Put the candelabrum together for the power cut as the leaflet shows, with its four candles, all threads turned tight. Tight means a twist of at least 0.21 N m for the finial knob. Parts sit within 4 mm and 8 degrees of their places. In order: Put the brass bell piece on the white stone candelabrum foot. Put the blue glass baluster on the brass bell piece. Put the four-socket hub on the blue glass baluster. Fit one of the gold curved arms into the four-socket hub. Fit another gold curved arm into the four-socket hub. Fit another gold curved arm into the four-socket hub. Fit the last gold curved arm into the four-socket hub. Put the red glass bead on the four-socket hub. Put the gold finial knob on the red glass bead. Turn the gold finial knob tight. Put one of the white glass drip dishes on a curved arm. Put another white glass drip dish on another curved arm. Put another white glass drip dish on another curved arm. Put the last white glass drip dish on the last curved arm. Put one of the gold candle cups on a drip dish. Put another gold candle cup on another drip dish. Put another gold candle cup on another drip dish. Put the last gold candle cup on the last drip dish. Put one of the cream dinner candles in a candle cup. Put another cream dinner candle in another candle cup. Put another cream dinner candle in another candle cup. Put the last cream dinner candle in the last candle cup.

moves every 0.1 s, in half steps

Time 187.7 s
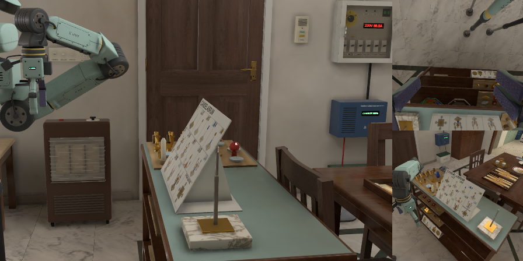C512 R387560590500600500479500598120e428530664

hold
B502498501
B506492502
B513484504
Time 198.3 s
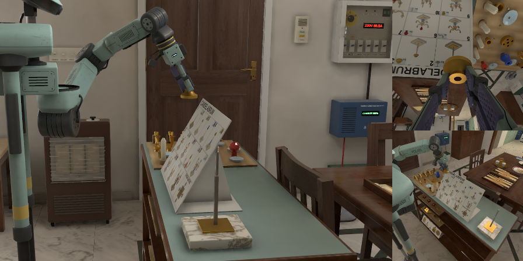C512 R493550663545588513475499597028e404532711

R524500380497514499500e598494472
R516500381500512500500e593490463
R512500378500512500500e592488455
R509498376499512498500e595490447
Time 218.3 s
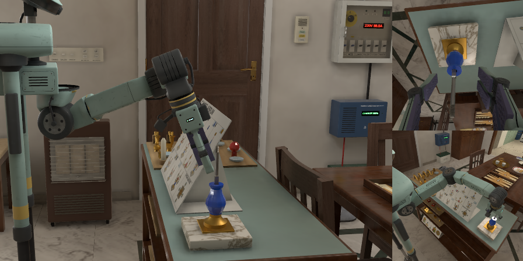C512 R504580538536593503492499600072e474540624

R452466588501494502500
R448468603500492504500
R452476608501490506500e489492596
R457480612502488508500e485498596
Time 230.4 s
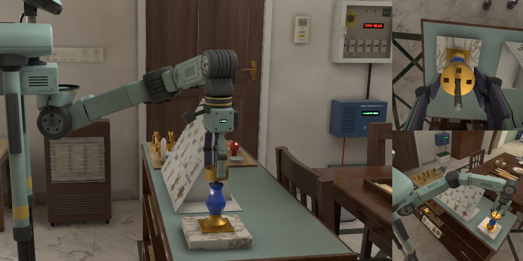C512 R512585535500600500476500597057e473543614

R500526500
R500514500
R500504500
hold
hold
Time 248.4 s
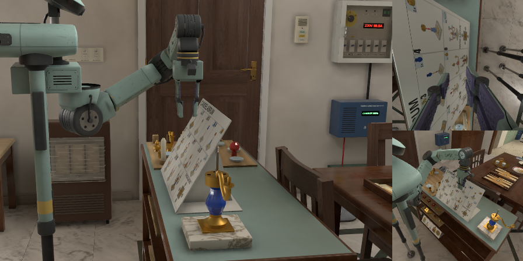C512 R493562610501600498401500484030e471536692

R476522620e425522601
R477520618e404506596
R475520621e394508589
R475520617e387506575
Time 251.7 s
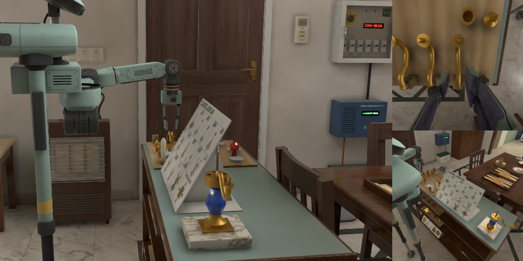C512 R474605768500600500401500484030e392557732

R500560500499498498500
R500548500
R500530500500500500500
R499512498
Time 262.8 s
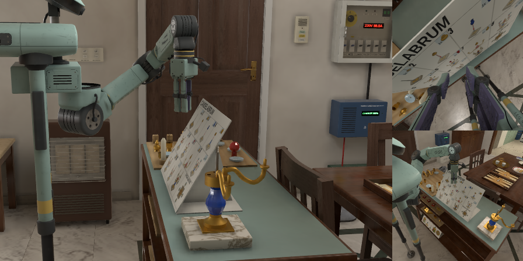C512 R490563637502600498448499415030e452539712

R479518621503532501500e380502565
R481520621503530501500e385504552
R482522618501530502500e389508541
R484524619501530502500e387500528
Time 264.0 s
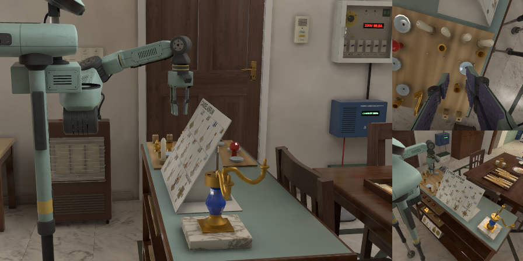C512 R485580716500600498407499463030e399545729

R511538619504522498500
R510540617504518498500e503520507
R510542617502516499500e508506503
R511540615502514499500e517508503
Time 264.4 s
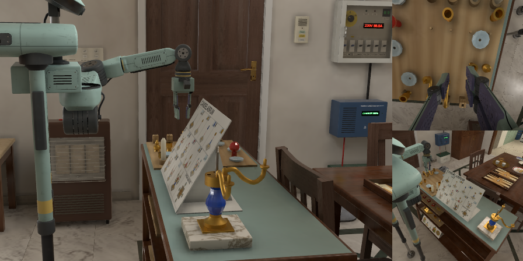C512 R486588739500600499403499476030e400548730

R510542613504512498500e526522507
R510546608504508498500
R508544594
R509538565503502501500
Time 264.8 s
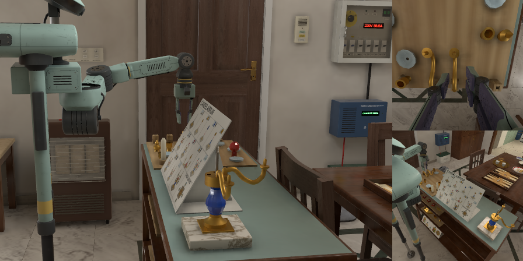C512 R488597764500600499401500484030e406554732

R507526537
R505514515
hold
hold
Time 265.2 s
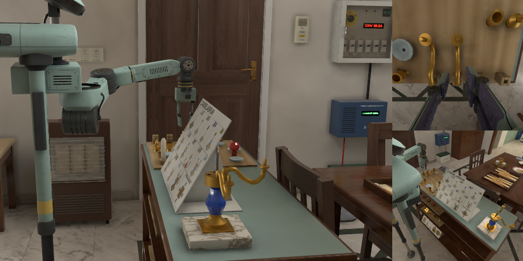C512 R489602771500600500401500484030e408556732

hold
hold
R502520499
R502544499499500498500
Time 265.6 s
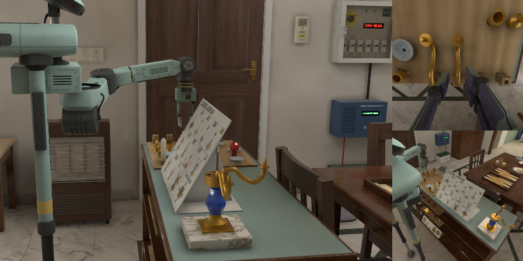C512 R489603771500600500401500484030e408556732

R502560499
R500560500
R499546498
R499530498
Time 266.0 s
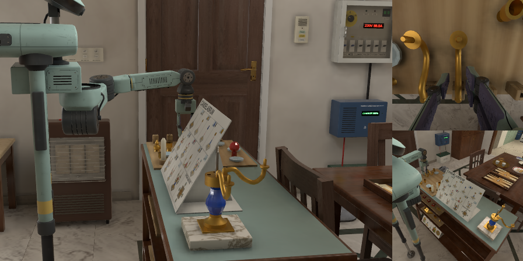C512 R489616770500600499401500484030e407562734

R500512500
hold
R500500500
hold
R500500500502500499470
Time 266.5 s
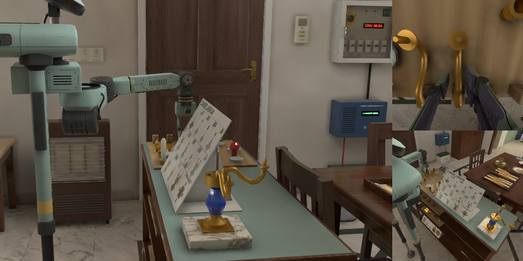C512 R489617770501600500401500484030e406563734

hold
hold
hold
hold
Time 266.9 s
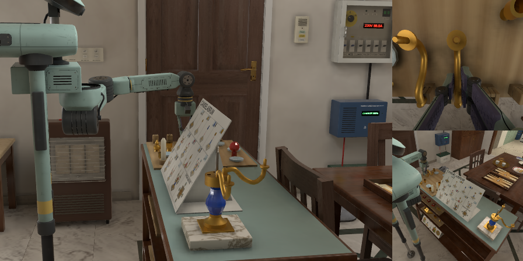C512 R489617770501600500401501484012e406563734

hold
hold
hold
R500496500
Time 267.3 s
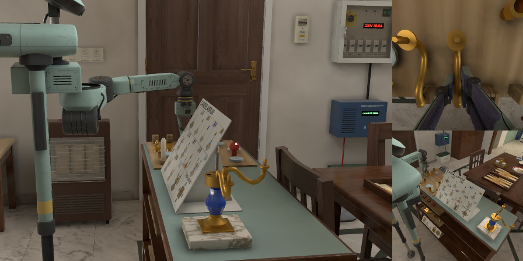C512 R489617770501600500401501484011e406563734

R500476500
R501454497
R500448487
R497452470
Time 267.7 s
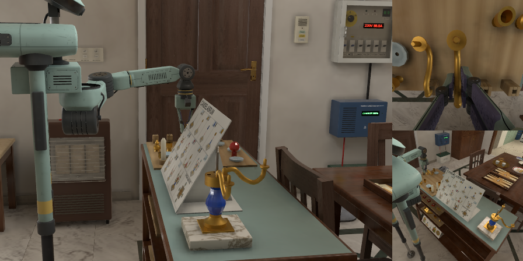C512 R489608768501600501401501484011e406559733

R493452441498504501500
R491450413498510501500
R490448396498512501500
R489450390498514501500
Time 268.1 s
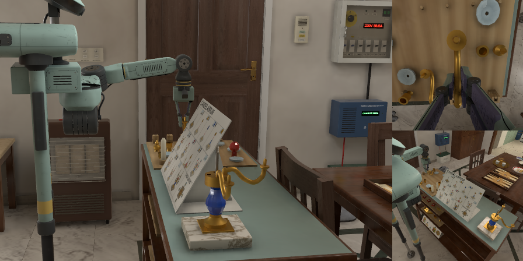C512 R487597749501600501400501491011e400553732

R489454390498518501500
R489456385496520502500
R487456386496522502500
R488458388498522501500
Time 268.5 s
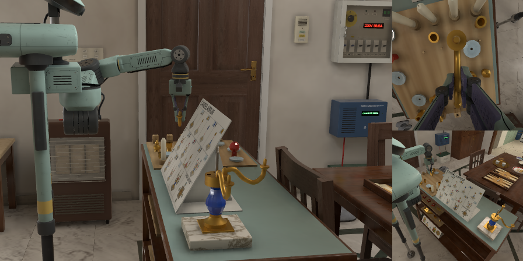C512 R484588724501600501400501507011e396547729

R488460388498524501500
R487462386496526502500
R489464381496526502500
R492468384496526502500
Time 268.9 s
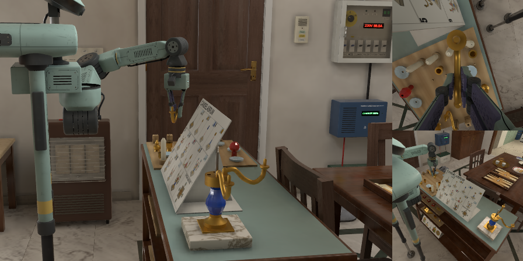C512 R482579699500600500403500525011e398542728

R497470384496528500500
R500470380497530499500e548470488
R501472379498530501500e558464483
R506476379498532501500e568464480
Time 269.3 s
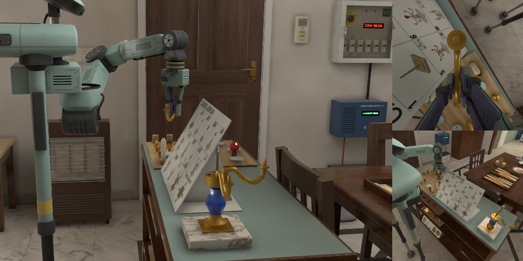C512 R481574677500600500410500543011e408535725

R510482379496532502500e587480482
R511486381496530502500e607498481
R515490379497530499500e609496472
R516494377497532499500e621504461
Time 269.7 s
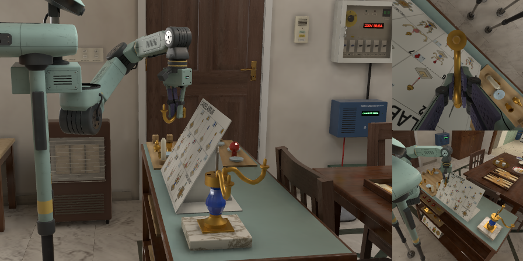C512 R484571647500600499424500565011e429532720

R515498379498530501500e620504450
R518500378498530501500e628512438
R517502380497528499500e614508427
R517504380497528499500e600502418
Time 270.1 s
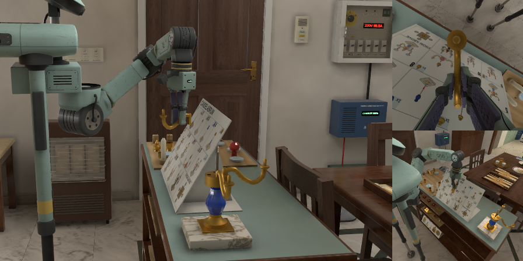C512 R488571621498600499441500581011e456533706

R515502379497528499500e600512409
R515502379498528501500e590510401
R515506379498526501500
R513508380497524499500
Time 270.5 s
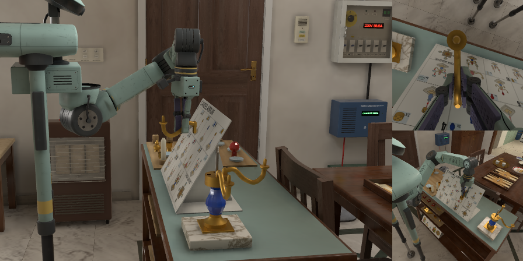C512 R491572594497600500458499591011e475533684

R514508382497522499500
R516508381497520499500
R517508380497520499500
R517510380499518498500
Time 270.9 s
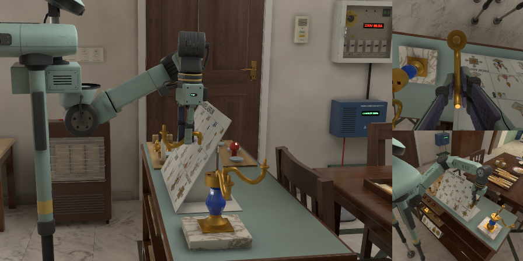C512 R494574568496600500473499596011e484533659

R517512380499516498500
R516512383496514497500
R518514387496510497500
R517518394
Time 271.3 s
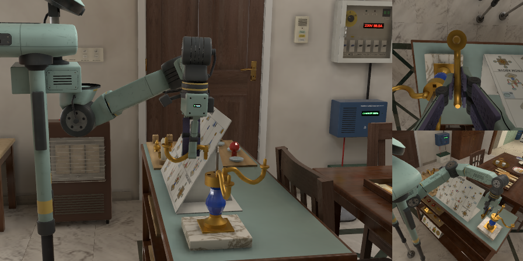C512 R497577543496600500482499598011e486536632

R513520418497502499500
R511520446
R507512474
R504504494
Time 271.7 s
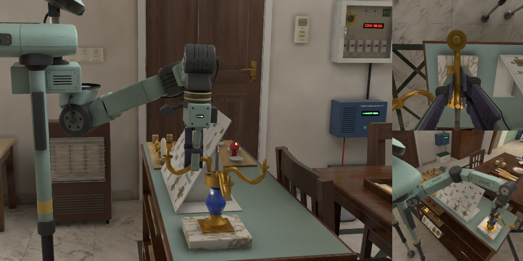C512 R498580532497600499483500599011e485539620

hold
hold
R503502501
R500506500501502497500
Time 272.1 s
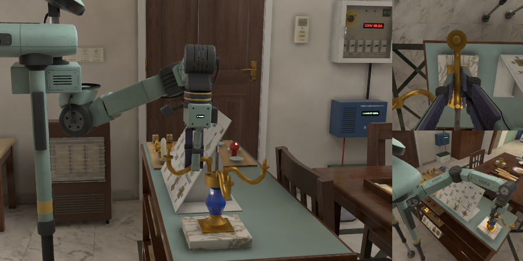C512 R498581532497600499483501599011e485539620

R500508500501504497500
R500508500
R501508502
R500508500
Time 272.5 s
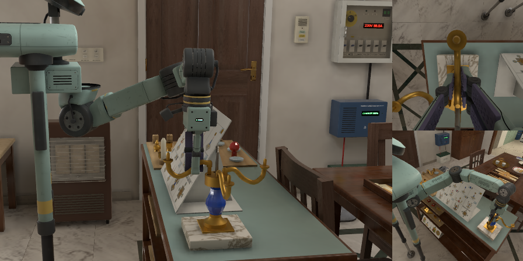C512 R498583533498600499484500599011e485540620

R500508500
R500510500
R500510500
R500508500
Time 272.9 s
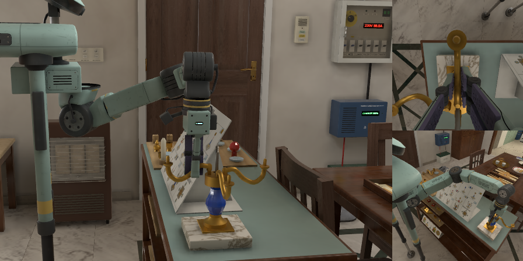C512 R498585532498600499484501599011e486541621

R500508500500502500500
R501510502
R501510502
R500510500
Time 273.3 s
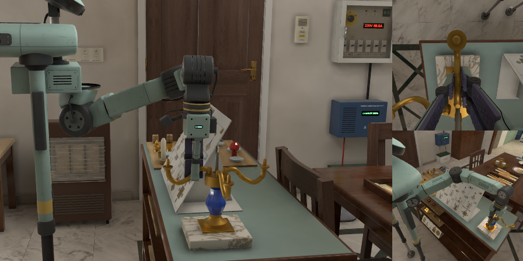C512 R498587533498600499485501599011e486542621

hold
R500502500
hold
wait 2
R500500500500500500519
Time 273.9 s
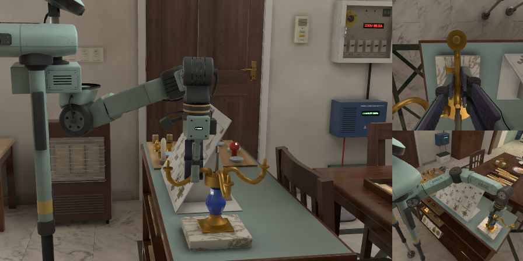C512 R498588533498600499485501599011e487542621

hold
hold
hold
hold
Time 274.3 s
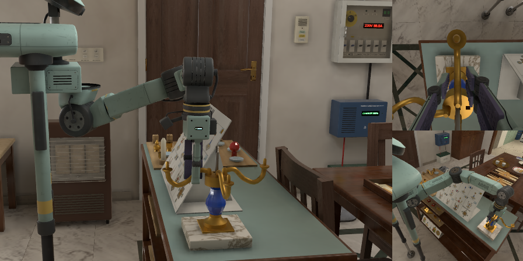C512 R498588533498600499485501599030e487542621

hold
R500488500
R500464500
R499450507
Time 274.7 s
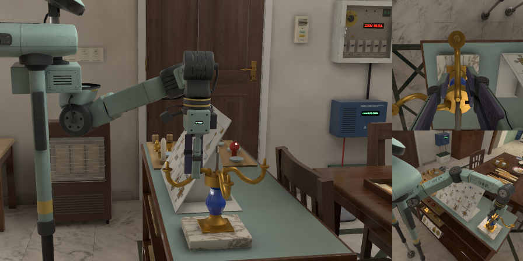C512 R498583533498600499485501599030e486541621

R497452517
R496462542500494500500
R491470578500482500500
R488474604500470500500
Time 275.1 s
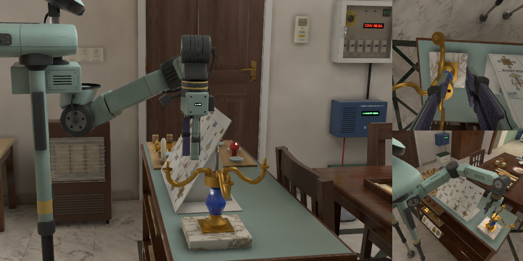C512 R497575545499600499476501597030e486536630

R486478618501460502500e507492615
R486480622501452502500e498496619
R487484624501444502500
R483486626503438501500e480498619
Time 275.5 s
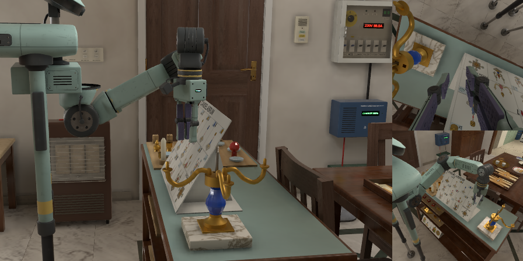C512 R494571572500600498442502581030e484533657

R484486623503436501500e478508611
R487490624501428502500
R486492622502424504500
R485494621502422504500
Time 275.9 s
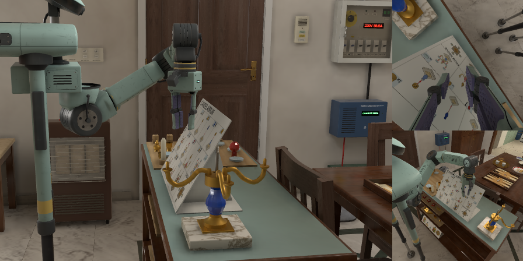C512 R491568598500600498408501539030e476532682

R488500617503422501500
R488502617503422501500
R487502611501422502500e431516582
R486502609501420502500e431524578
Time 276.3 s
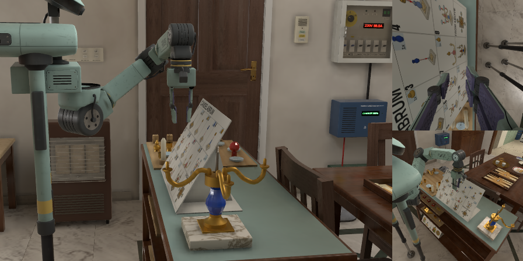C512 R488569623502600498402501482030e459532703

R488502608501420502500
R488500608501420502500
R487500606501422502500
R488502604502422504500
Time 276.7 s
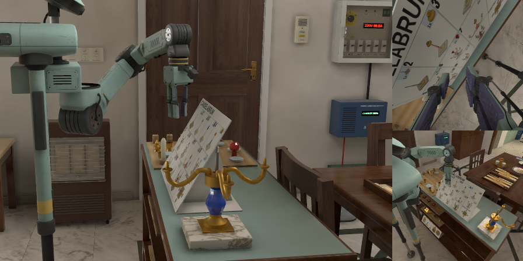C512 R485569646501600499429500429030e438533717

R488504604501420502500
R490504603503422501500
R490504603503424501500
R492508602501422502500
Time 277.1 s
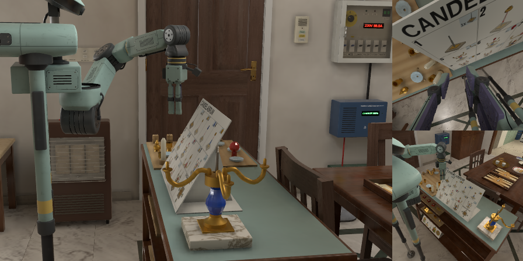C512 R483570669501600500481500402030e416533723

R493510604500422500500e436522515
R497512608502422499500e447526515
R505516606501426502500e453508503
R511518610501422502500e463508502
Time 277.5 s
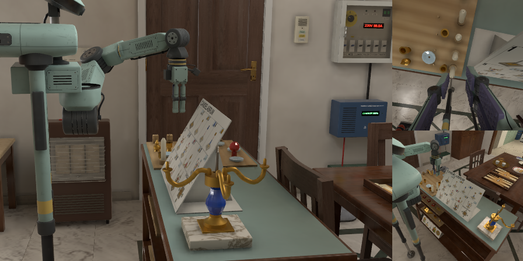C512 R483573693500600499540499408030e403536726

R517520608503424501500e480514505
R523526611502424499500e493518508
R529532615502424499500e502516508
R534536615502426499500
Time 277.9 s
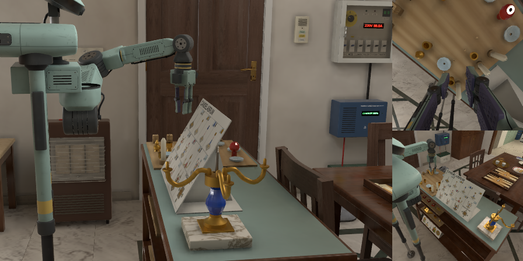C512 R488579718500600499584500446030e401540727

R535538614503432501500
R536538611502438499500
R536540611502442499500
R535542612502448499500
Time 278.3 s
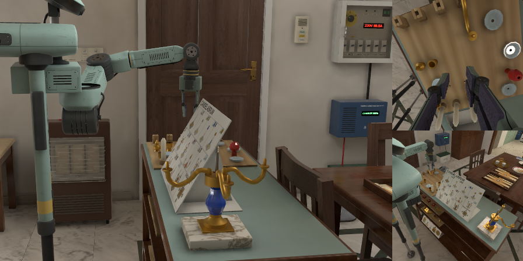C512 R494586739499600499599501485030e407542728

R537542613504452498500
R535544608504464498500
R534546606502476499500
R529544588502488499500
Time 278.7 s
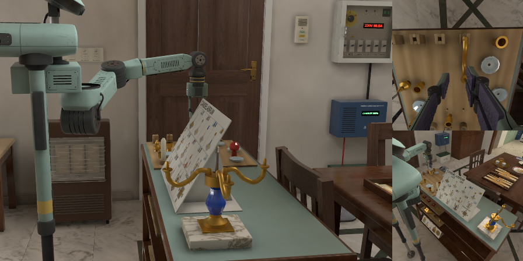C512 R501597766499600498599501516030e419548729

R523540560504496498500
R517526534
R509512514
hold
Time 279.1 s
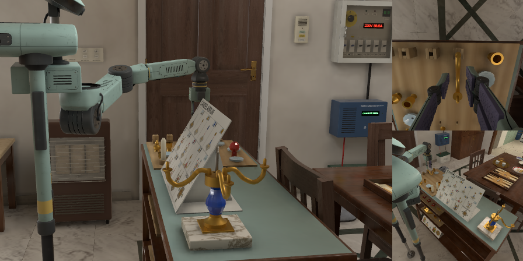C512 R504602773500600500599500516030e426552729

hold
hold
hold
R502522499
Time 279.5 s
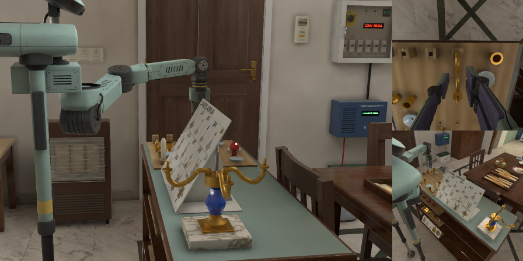C512 R504602773500600500599500516030e425552729

R503544501
R501560502
R500560500
R499546498
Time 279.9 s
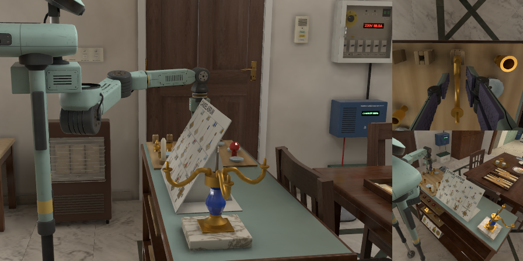C512 R504615773500600500599500516030e424557731

R500530500
R500514500
hold
hold
R500498500500500500470
